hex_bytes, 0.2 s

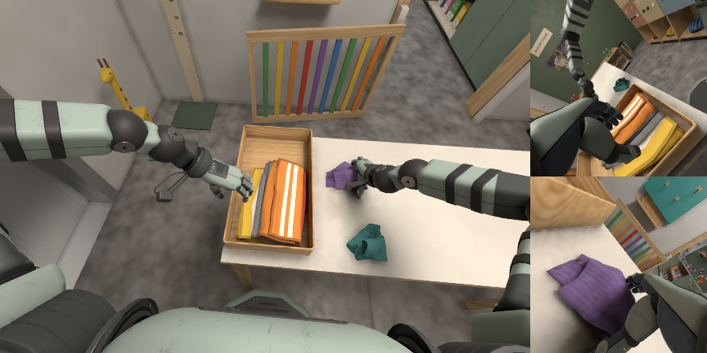R 301 680 407, -1 100 2, 8 -2 100, 81, tips 13 -24 95, 17 102 96, 3 103 97, -11 103 94. L -77 511 260, 7 100 1, -99 7 11, 46, tips 13 -10 105, 17 -69 105, 3 -69 105, -10 -69 102. Base. Head 5 58. Camera 686, 0 85 53, 100 0 0

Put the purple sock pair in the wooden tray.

7FE7FF7F18008008000007F98408278007D981A7FF7CC8277FF7BE8278008008008008008006C5800800800800800800800800800800800800800800800800800
